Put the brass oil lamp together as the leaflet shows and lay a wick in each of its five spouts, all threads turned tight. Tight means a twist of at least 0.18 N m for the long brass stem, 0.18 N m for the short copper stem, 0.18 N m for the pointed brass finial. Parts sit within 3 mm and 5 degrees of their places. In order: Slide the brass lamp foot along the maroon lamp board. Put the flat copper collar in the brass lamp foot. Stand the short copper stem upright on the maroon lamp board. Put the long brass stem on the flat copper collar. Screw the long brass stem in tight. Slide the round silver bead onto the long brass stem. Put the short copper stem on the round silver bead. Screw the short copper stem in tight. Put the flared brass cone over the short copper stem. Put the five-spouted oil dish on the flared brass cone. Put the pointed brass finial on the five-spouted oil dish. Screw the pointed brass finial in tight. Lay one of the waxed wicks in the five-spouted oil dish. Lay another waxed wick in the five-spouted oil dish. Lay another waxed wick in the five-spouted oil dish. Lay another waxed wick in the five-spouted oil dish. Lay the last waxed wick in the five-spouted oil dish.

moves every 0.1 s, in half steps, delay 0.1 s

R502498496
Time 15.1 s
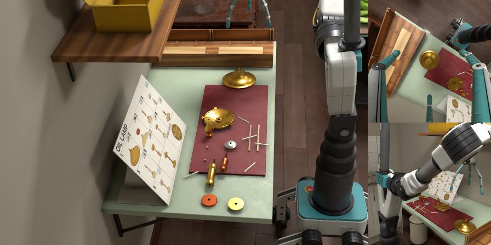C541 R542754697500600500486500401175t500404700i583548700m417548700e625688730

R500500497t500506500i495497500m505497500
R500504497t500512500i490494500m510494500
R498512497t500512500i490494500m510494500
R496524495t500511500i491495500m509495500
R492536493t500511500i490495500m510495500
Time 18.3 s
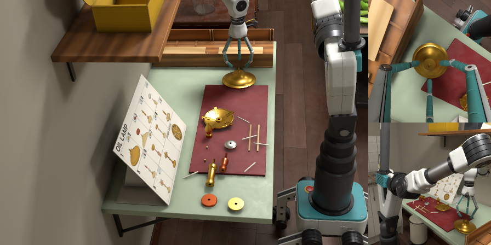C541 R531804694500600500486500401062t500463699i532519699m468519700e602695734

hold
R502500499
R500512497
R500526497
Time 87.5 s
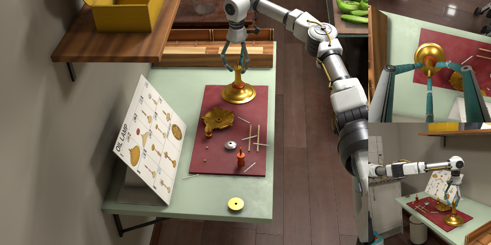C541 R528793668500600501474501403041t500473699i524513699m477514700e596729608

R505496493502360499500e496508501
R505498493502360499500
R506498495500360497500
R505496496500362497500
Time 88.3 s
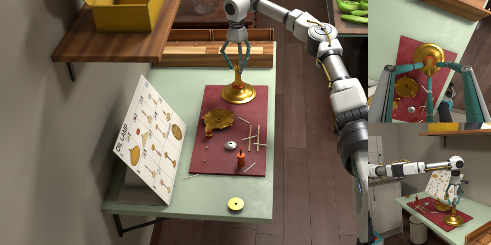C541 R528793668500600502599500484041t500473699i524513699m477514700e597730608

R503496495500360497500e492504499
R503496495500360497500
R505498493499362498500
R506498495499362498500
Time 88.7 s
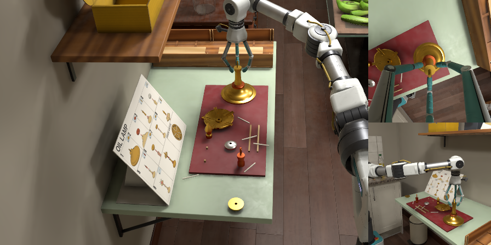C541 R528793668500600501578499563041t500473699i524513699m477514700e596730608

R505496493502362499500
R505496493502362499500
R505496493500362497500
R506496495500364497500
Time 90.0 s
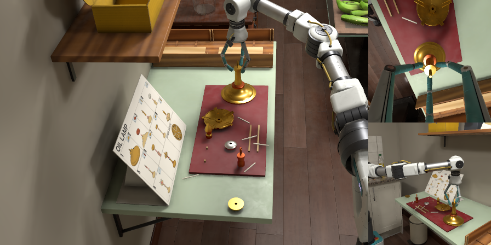C541 R528792668500600501444499583041t500473699i524513699m477514700e597731608

R505496493500534500500t500511500i490494500m511494500
R505498493500556500500t500513500i490494500m511494500
R505498493501586502500t500502499i497499499m502499499
R503498495501612502500t500505497i490496496m507494496
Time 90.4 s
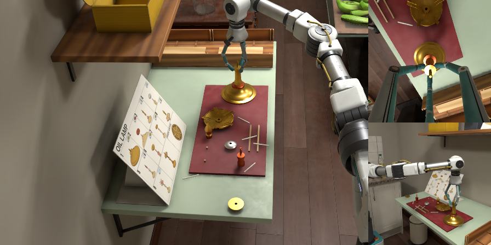C541 R528792667500600501464499593027t500481701i519510701m484511701e597730608

R505500496500630503500t500509495i483493493m513490493
R505498496500636503500t500512495i482492493m515489493
R506496495500638503500t500512496m515491494e494504499
R506496495500638503500
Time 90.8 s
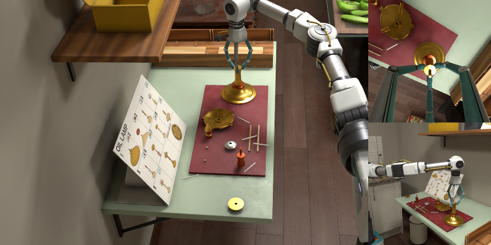C541 R528793668500600501539499592026t500481699i518509699m484509699e597730608

R506496495500638503500t500510497i486495495m512493495
R506496495501638502500
R506496495501638502500t500512497i483494495m514492495
R506496495501640502500t500514496i481493494m516491494
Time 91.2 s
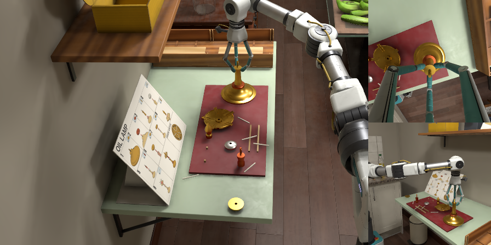C541 R528793667500600501594500534026t500480699i518509699m484509699e597730608

R506496495500640503500t500516495i480492493m518490493
R506496495500638503500e490500500
R506496495500638503500e490502500
R506496495501638502500e492502499
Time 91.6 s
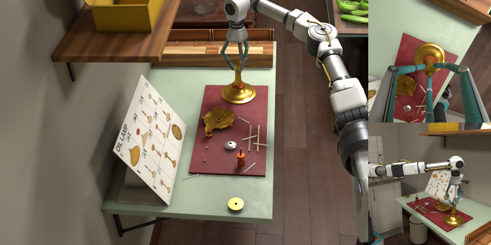C541 R528793668500600501588501453026t500481699i517509699m484509699e597730608

R508496494501638502500
R508496494500638503500
R508496494500638503500
R508496494498640501500
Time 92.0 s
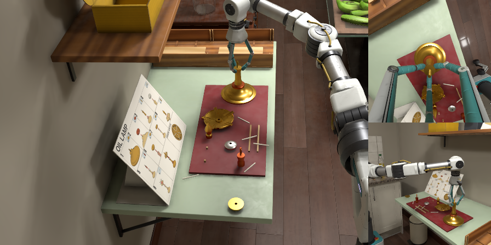C541 R527793668500600502525502403026t500481699i517509699m483508699e597731608

R508494494498640501500
R508496494500638503500
R508496494501638502500i482490493m520490492e493504501
R507496492501638502500
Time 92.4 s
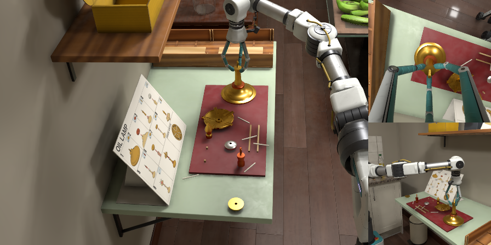C541 R528793668500600502445501416026t500482698i517510699m483509699e597730608

R507496492498638501500
R507494492500638503500
R507494492500638503500
R505494493500636503500
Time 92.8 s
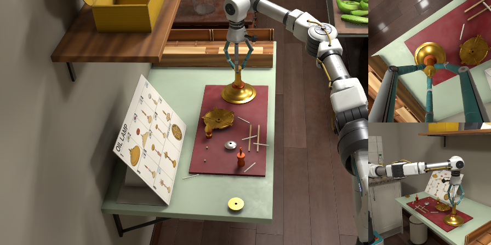C541 R528793668500600502401500484026t500482698i517510699m483510699e597730608

R505494493500620503500
R505496493501598502500
R505496493500560500500t500511497i483491494m517490494
R505494493500530500500
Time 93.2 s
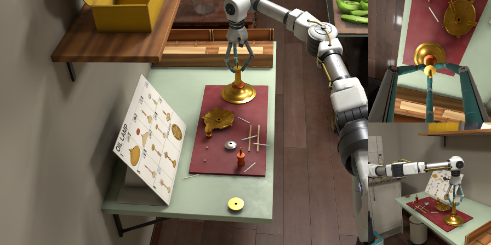C541 R528793668500600502413499550026t500482698i518510699m484510699e597729608

hold
Ri483492494m516490494
hold
hold
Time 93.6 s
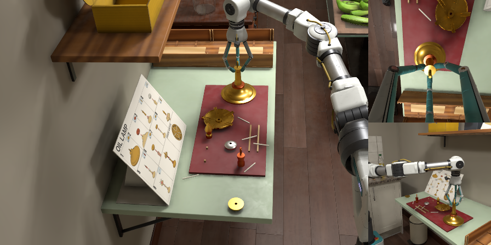C541 R528793668500600501418499557026t500481699i518510699m484510699e597729608

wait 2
Rt500509498i486494496m513492496
R507494492
hold
R505494493t500509497i486493495m514492495
hold
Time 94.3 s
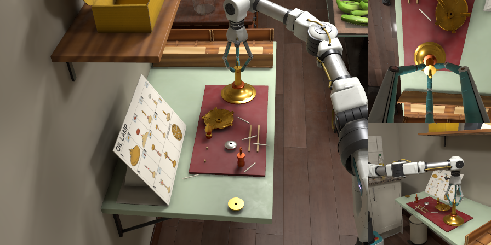C541 R528793668500600501418499557026t500482699i518511699m483510699e597729608

R505494493
R505494493500498500500t500505499i493496498m507496498
R505494493500496500500t500501500i500501500m500501500
R505494493500484500500t500499500i501501500m499501500
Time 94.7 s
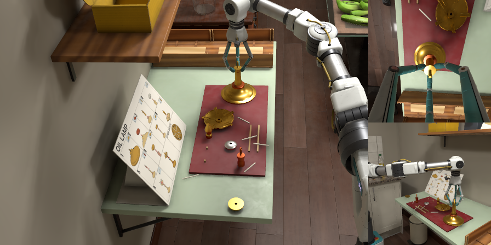C541 R528793668500600501417500556027t500481699i518511699m483510699e597729608

R505494493500464500500t500499500i501501500m499501500e494510499
R505496493500432500500t500498500i502501500m499501500e493508501
R506498495502400499500t500498500i502501500m498501500
R506498495500376497500t500494500i504502500m495503500
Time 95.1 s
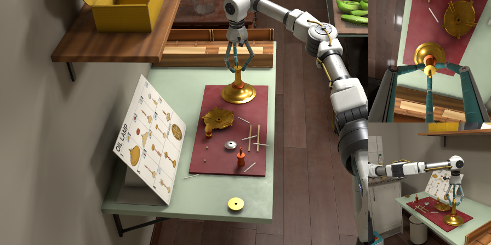C541 R528792668500600501403500524033t500479699i520512699m480511700e597730608

R505496493500366497500
R505496493500362497500m497502500
R505498493499360498500
R505498493499360498500
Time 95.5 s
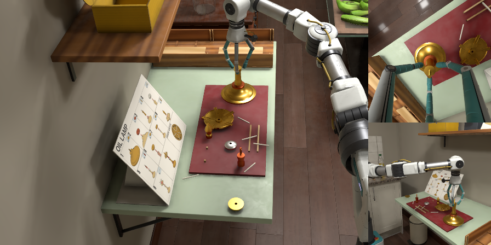C541 R528792667500600501416501446041t500473699i523514699m476514700e597729608

R506498495502360499500e494506502
R505496496502362499500e493508501
R506498495502362499500
R503496495500362497500
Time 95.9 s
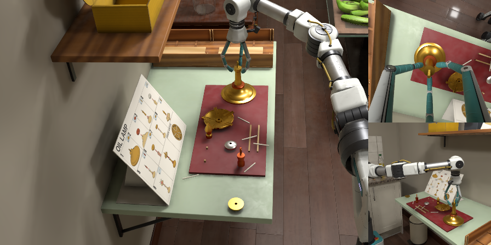C541 R528793668500600502484502401042t500473699i523514699m476514700e597731608

R505496493500360497500
R505496493500360497500
R505498493500360497500
R503498495499362498500
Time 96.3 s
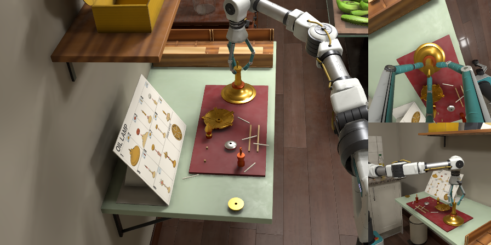C541 R528793667500600502563501422042t500473699i523514699m476514700e597730608

R503496495500362500500
R506496495500362500500e494506502
R506498495502360499500e494506502
R505498493500360497500e490504500
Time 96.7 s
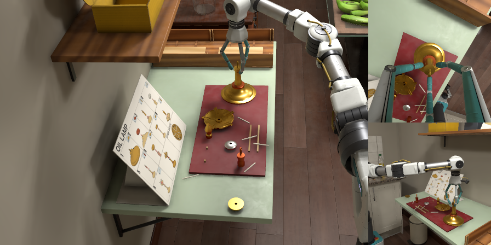C541 R528793668500600501600500494042t500473699i523514699m476514700e597730608

R503496495500360497500
R505496493500360497500
R506498495499362498500
R505498493499362498500
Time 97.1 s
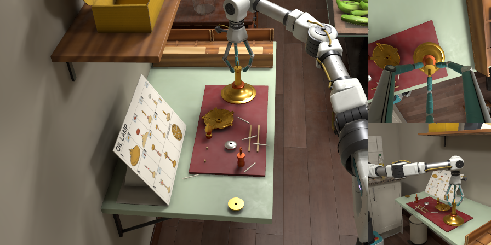C541 R528793667500600502571499570042t500473699i523514699m476514700e597731608

R505496493499362498500
R505496493502360499500
R505496493502360499500
R506498495500370497500e490504500
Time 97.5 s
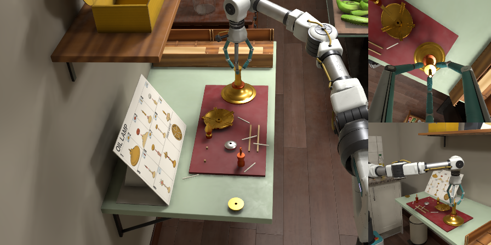C541 R528792667500600502495498600042t500473699i523514699m476514700e597730608

R505498496500390497500
R505498496499422498500
R505496493500456500500
R505496493
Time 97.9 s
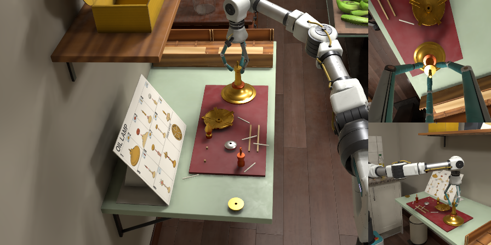C541 R528793668500600502445499584042t500473699i523514699m476514700e597731608

hold
hold
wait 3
R505498496
hold
